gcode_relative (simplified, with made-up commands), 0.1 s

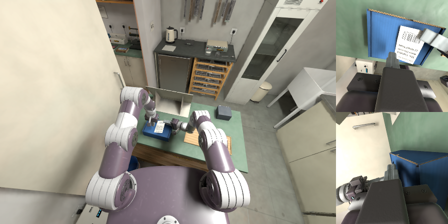R 562 24 971, 44 86 -26, -11 -24 -96, 0. L 519 117 1003, 0 0 -100, -27 -96 0, 0. Base. Head 0 52. Camera 20 0 1794, 62 0 -79, 0 -100 0

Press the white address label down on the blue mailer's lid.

T1 G91 G1 X0.8 Y-1.6 Z-3.5 A0.0 B0.0 C0.0 S0.0
T2 G91 G1 X-2.2 Y-11.7 Z-9.9
